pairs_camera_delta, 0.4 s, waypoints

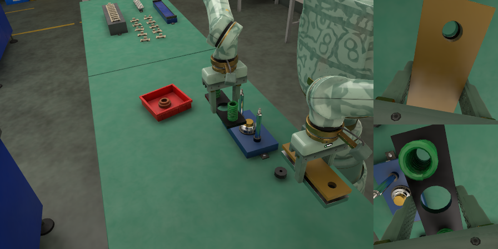R 107 -54 845, 8 78 62, -95 24 -19, 56. L 286 110 682, 9 77 63, -95 26 -18, 56. Base. Camera 687, -8 -78 -62

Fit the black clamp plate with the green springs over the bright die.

R: position x=+55 y=-48 z=+29 rotation rx=+0.0 ry=+0.1 rz=+0.0 grip=-10 | L: position x=+0 y=-4 z=-2 rotation rx=-0.1 ry=+0.0 rz=+0.1 grip=-10 | base forward=+0 left=+0 turn_left=+0.0
